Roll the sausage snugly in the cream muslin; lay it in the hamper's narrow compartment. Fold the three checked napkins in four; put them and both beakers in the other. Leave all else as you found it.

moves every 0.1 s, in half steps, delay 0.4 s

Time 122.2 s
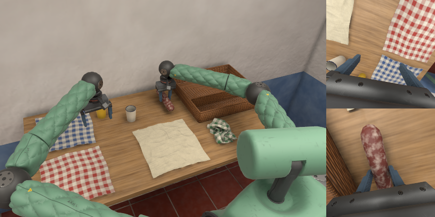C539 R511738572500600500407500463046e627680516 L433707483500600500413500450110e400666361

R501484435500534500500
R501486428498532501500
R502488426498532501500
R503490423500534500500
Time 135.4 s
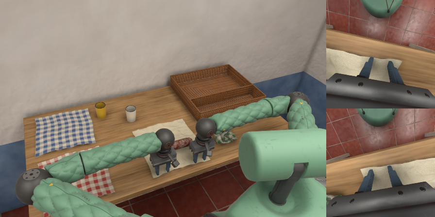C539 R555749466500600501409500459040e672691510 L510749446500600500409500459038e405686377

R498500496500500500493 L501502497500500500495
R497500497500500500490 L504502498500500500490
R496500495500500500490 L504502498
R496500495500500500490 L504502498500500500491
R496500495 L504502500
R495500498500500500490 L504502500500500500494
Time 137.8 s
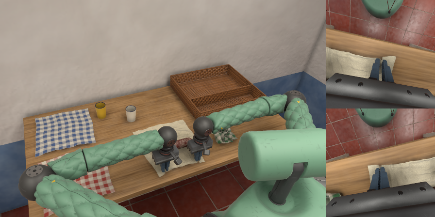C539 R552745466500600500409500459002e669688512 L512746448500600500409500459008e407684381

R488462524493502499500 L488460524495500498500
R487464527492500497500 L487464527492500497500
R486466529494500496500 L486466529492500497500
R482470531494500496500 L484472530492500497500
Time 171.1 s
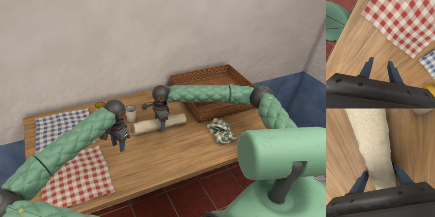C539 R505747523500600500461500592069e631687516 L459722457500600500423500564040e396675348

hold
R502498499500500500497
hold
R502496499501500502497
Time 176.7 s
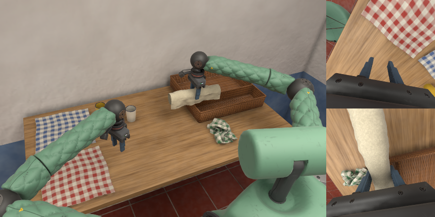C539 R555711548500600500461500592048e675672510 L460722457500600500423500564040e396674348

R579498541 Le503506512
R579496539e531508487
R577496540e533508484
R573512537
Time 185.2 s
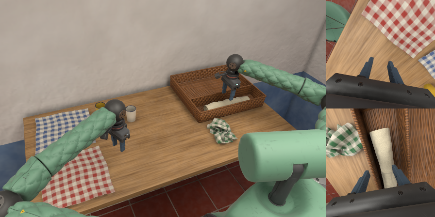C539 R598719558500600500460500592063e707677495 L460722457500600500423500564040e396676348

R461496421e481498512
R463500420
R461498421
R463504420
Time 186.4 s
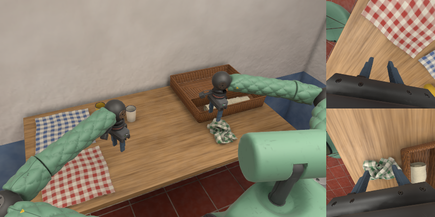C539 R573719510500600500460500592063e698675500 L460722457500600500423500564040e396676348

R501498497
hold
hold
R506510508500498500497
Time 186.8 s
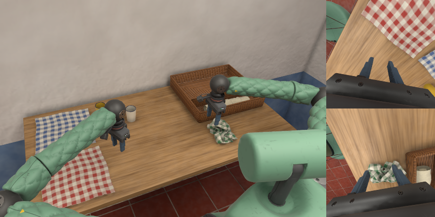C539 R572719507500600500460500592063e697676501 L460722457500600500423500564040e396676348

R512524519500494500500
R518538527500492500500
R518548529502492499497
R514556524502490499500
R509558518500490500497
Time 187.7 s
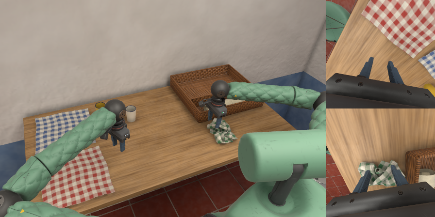C539 R576734514501600500452501588054e701682499 L460722457500600500423500564040e396676348

R500512500
R499502498502500499497
hold
R499496498500500500497
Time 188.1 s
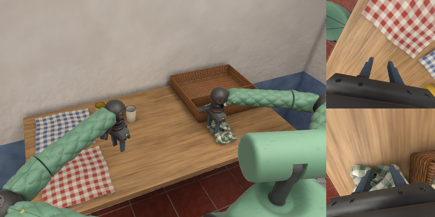C539 R576743515500600499452501588048e701684498 L460722457500600500423500564040e396676348

hold
R499496498500500500497
hold
R501496497500500500497
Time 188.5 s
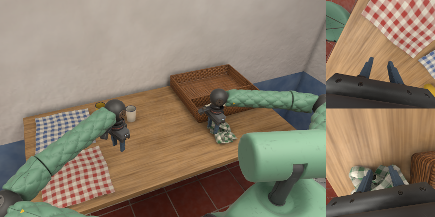C539 R576744515501600500452500588042e701684498 L460722457500600500423500564040e396676348

hold
R501498497500500500497
hold
R499498498500500500497
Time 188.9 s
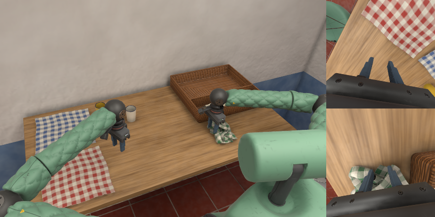C539 R576744515500600500452500588036e701684498 L460722457500600500423500564040e396676348

R499496498
hold
R499500498
R499504498
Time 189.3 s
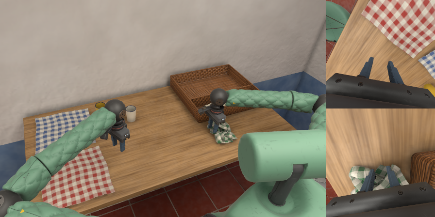C539 R576744515500600500452501588030e701684498 L460722457500600500423500564040e396676348

R501510497
R501514497500500500497
R502516499
R502516499
R501512497
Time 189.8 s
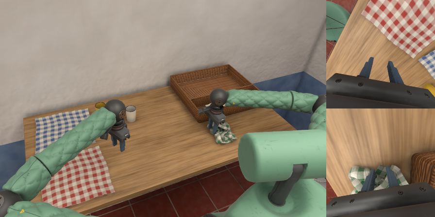C539 R576745515500600500452501588030e701685498 L460722457500600500423500564040e396676348

R499508498
hold
R499500498
hold
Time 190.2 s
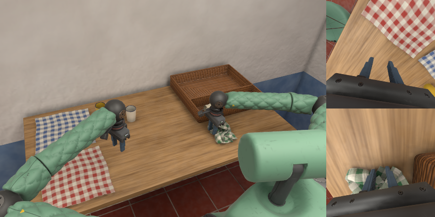C539 R576749515501600499452501588027e701686498 L460722457500600500423500564040e396676348

hold
R499500498500500500492
hold
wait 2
R501500497500500500494
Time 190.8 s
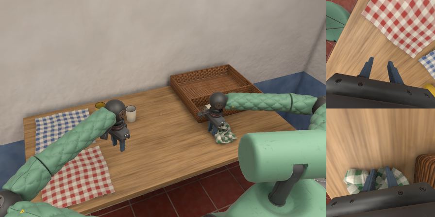C539 R576749516501600500452500588027e701686498 L460722457500600500423500564040e396676348

hold
R501500497500500500495
hold
R501500497500500500495
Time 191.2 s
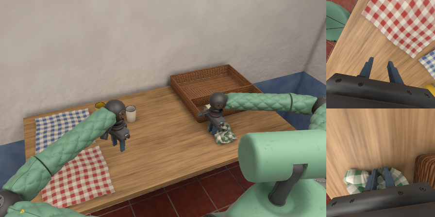C539 R576749516501600500452500588013e701686498 L460722457500600500423500564040e396676348

hold
hold
hold
hold
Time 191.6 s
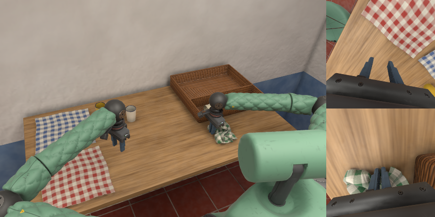C539 R576749516500600500452500588001e701686498 L460722457500600500423500564040e396676348

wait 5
R498484496
R495466493
R492448490
R488436487
R486430486e479476513 Le501504508
R483430485e477474514
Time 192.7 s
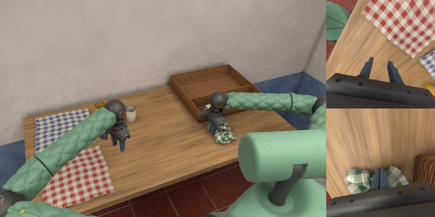C539 R576746515500600500452500588001e701686499 L460722457500600500423500564040e396676348

R481432484e474478515
R481436484e469482515
R482440483e471484514
R484446483e475484512
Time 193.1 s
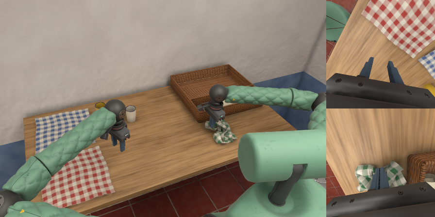C539 R573733513500600500452500588001e698681500 L460722457500600500423500564040e396676348

R486458486
R489468489
R495484493
hold
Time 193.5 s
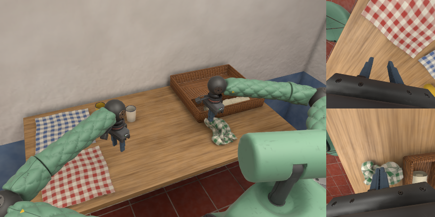C539 R569720510500600500452500588001e694676502 L460722457500600500423500564040e396675348

hold
hold
hold
hold
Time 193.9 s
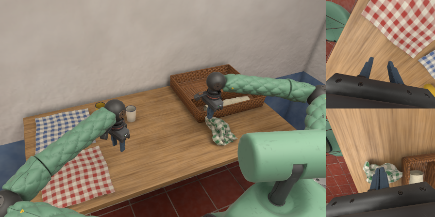C539 R568717509501600500452500588001e693675503 L460722457500600500423500564040e396675348

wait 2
R499484498 L504494500503502497500
R498470496 L507492501506504493500
R496456495 L510490503510504487500
R496446495 L510488504513506484503
R493442494 L511486506514506486500
R493444492 L514486507514506486500
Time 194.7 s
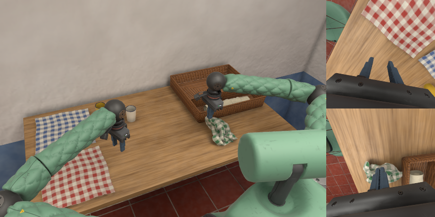C539 R567715509500600500452500588001e692674503 L460721457502600501424500565040e395676347

R493442492e477474507 L514488507513506484500
R493444492 L513486505513506484500
R491442493 L513486505515506483500
R491442493 L514486507515506483503
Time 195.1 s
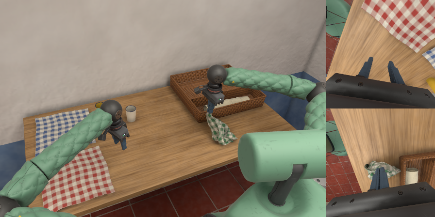C539 R566704508500600500452500588001e690670504 L463719459512599510427502568043e395678343

R490444491 L514486507514506486500
R490444491 L513484505514506486500
R490444491 L513484505515506483500
R490446491e474474506 L513486505515506483500
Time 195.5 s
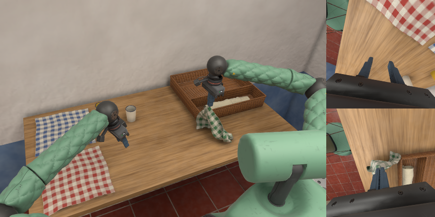C539 R564692507500600500452500588001e687664505 L465717460525595519431504572046e394682339

R488446492e479460502 L514486507513506484500
R487444490e478448498 L516484507513506484503
R485446491e476454499 L515484505514506486500
R484444492e474458500 L515484505513506484504
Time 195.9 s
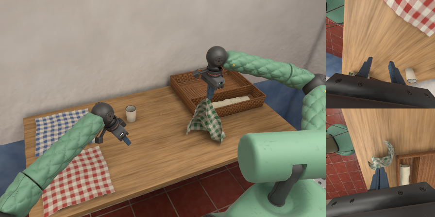C539 R562681505501600500452500588001e683659506 L468714462537589526434505575046e394685335

R482448492e472462501 L513484505513506484500
R482448492e471458499 L513484505513506484500
R481446491e469458498 L513484505515506483500
R481446491e470456495 L513484505515506485500
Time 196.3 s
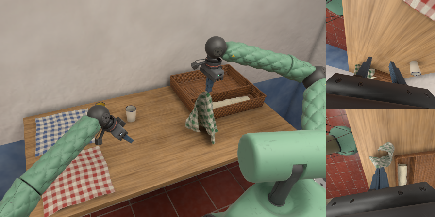C539 R559669504501600500452500588001e679648505 L471711464548582533439504579050e394688332

R478448489e468458496 L513484505514506486503
R477446490e467454494 L515482505513506484500
R477448490e465460495 L515482505513506484500
R477450492e467458492 L515482505515506483500
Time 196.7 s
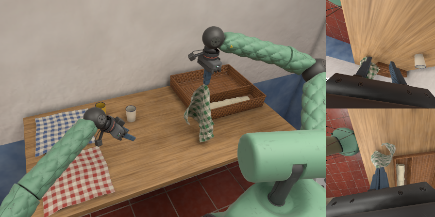C539 R554659503501600500452500588001e674638503 L473709465559572538443504582050e394692329

R479454491e467464494 L513486505514506486500
R481456491e472460490 L512486504510506487500
R484468493e480464489 L510488503507504491500
R490476496e483470490 L509490501506502493500
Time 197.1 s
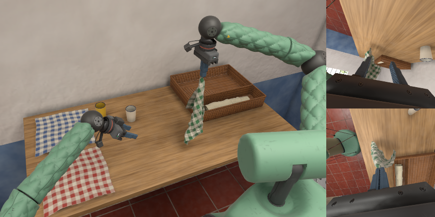C539 R549648501501600500452500588001e669628501 L476705466568560541447502585053e394696328

R497486497 L506494500
L504496500502500499500
hold
hold
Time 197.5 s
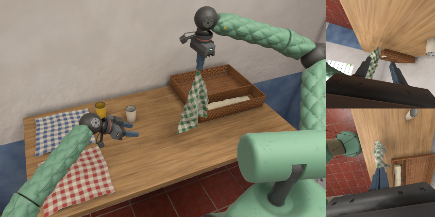C539 R544640500501600500452500588001e665619498 L478703467575551543450501587053e394699327

hold
hold
R506498498
hold
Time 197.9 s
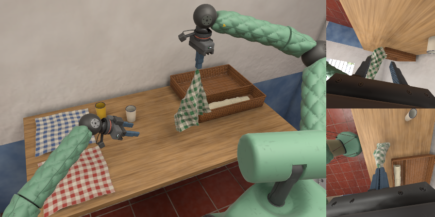C539 R544639500501600500452500588001e665618498 L478703467575550543450500587053e394700327

hold
hold
hold
R504496498
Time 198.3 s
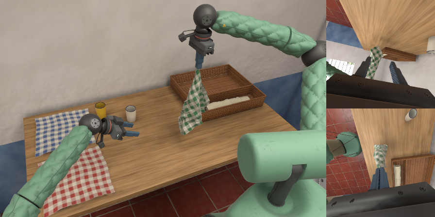C539 R544639499501600500452500588001e665619498 L478703467575550543450500587053e394699327

hold
hold
hold
hold
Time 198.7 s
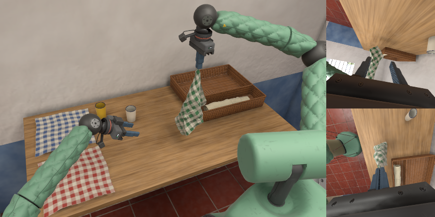C539 R544639499501600500452500588001e665619498 L478703467575550543450500587053e394699327

hold
hold
hold
hold
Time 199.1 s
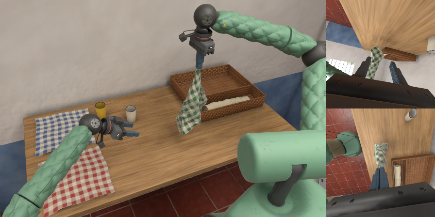C539 R544639499501600500452500588001e665618498 L478703467575550543450500587053e394699327

hold
hold
hold
hold
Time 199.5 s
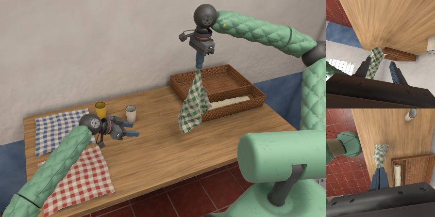C539 R544639499501600500452500588001e665618498 L478703467575550543450500587053e394699327

hold
hold
hold
hold
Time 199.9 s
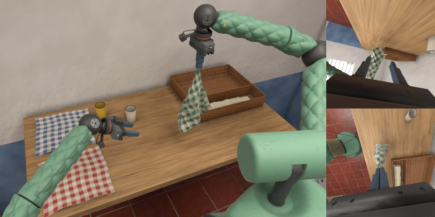C539 R544639499501600500452500588001e665618498 L478703467575550543450500587053e394699327

hold
hold
hold
hold
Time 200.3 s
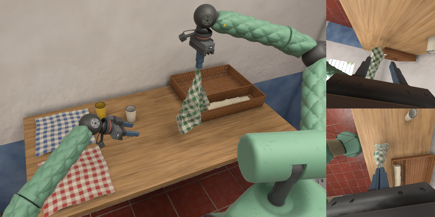C539 R544639499501600500452500588001e665618498 L478703467575550543450500587053e394699327

hold
hold
hold
hold
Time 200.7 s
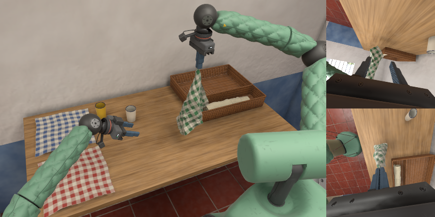C539 R544639499501600500452500588001e665618498 L478703467575550543450500587053e394699327

hold
hold
hold
hold
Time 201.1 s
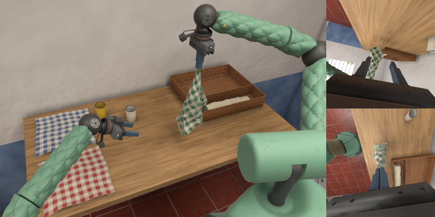C539 R544639499501600500452500588001e665618498 L478703467575550543450500587053e394699327

hold
hold
hold
hold
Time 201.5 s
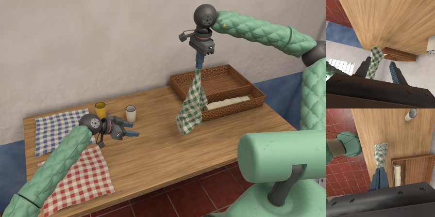C539 R544639499501600500452500588001e665618498 L478703467575550543450500587053e394699327

hold
hold
hold
hold
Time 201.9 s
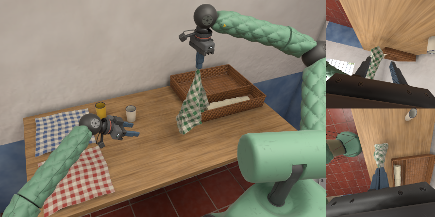C539 R544639499501600500452500588001e665618498 L478703467575550543450500587053e394699327

hold
hold
hold
R504498498500514500500
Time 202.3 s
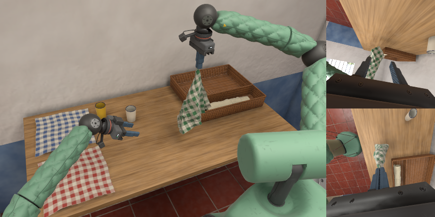C539 R544639499501600500452500588001e665618498 L478703467575550543450500587053e394699327

R504498498500528500500
R504498498500538500500
R504498498501542502500e496490495
R502496499501548502500
R504496498500552500500
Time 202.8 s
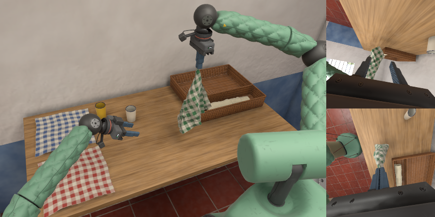C539 R544639499501600500461500592001e666618497 L478703467575550543450500587053e394699327

R504498498500556500500
R502498499500558500500e496482491
R504496498500562500500
R504496498500564500500
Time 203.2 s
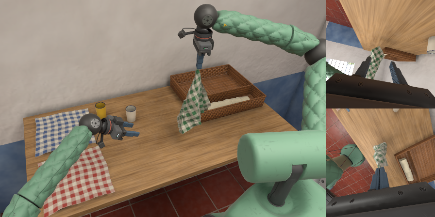C539 R544639499500600500495500600001e667615495 L478703467575550543450500587053e394700327

R504498498501568502500
R502498499501568502500e495478489
R504498500500568500500
R504496498500570500500
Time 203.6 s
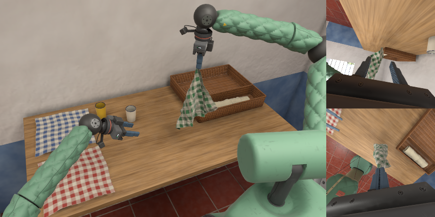C539 R544639499501600500540500592001e668610493 L478703467575550543450500587053e394700327

R504498498500568500500e493480488
R502498499500568500500
R504496498500568500500
R504496498500566500500
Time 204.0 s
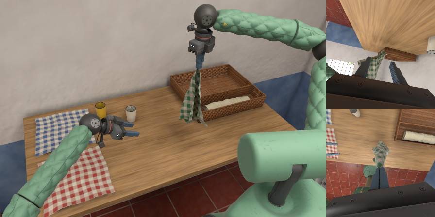C539 R544639499500600500580500560001e669605489 L478703467575550543450500587053e394699327

R504496498500564500500e491476484
R504498498500560500500
R504496498500558500500
R503498501500554500500
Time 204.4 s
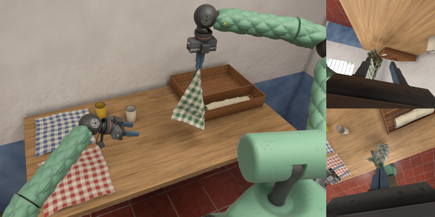C539 R544639499500600500599500514001e669600485 L478703467575550543450500587053e394699327

R503498501500550500500
R504498498500546500500e488482487
R504496498503540501500
R504496498503534501500
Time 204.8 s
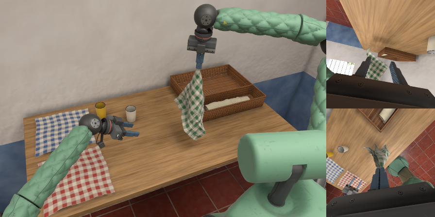C539 R544639499500600499596500472001e669596481 L478703467575550543450500587053e394699327

R504498498500520500500
hold
hold
hold
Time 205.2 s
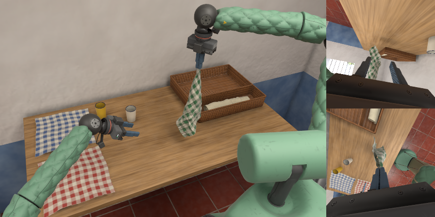C539 R544639499500600500583500444001e669592478 L478703467575550543450500587053e394700327

hold
hold
hold
hold
